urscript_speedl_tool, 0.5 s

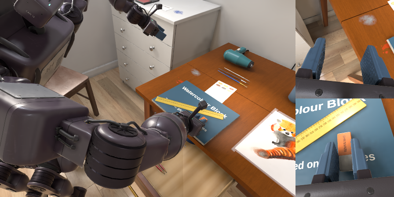R 211 611 518, 70 47 54, 62 0 -79, 21. L 74 454 994, 79 60 7, 9 -1 -100, 56. Camera 752, 0 68 73, 100 0 0

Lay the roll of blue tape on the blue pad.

speedl(in_tool([0.000, 0.000, 0.000, 0.00, 0.00, 0.00]), a=5) # right
rq_move(130) # right
speedl(in_tool([0.000, 0.000, 0.000, 0.00, 0.00, 0.00]), a=5) # left
rq_move(104) # left
